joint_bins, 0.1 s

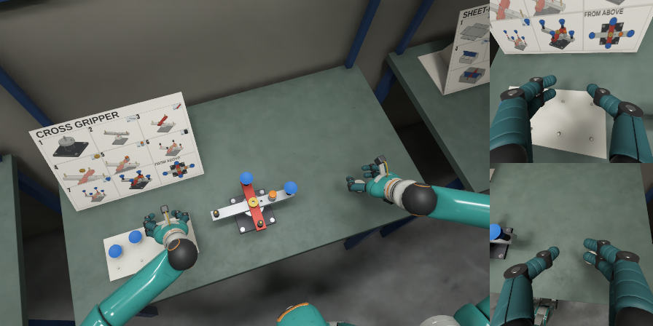R joints 128 98 -123 133 -116 47 -25, 466 -301 171, 62 8 -78, 13 -99 0, 36, tips 0 -27 146, 12 26 146, -12 26 147. L joints 61 65 -52 121 -145 87 -24, 540 262 96, 67 18 -72, 7 -98 -19, 46, tips 0 32 145, 12 -30 147, -12 -31 147. Torso joints 476. Base. Camera 198 133 1108, 39 -13 -91, -30 -95 1

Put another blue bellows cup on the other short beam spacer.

128 128 128 128 128 128 128 74 128 128 128 128 128 128 128 128 128 123 134 130 126 128 127 133 94 128 128 128 128 128 128 128 128 128 128 128 128 128
